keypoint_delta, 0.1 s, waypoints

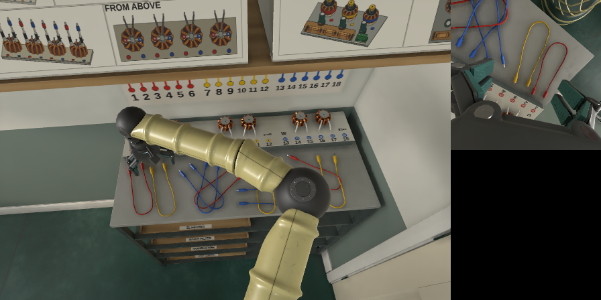R -268 805 468, 1 100 0, -94 1 -34, 112. Base. Camera 965, -2 84 54, 100 3 0

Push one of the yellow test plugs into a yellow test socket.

R500504502500500500500500500 B500500499
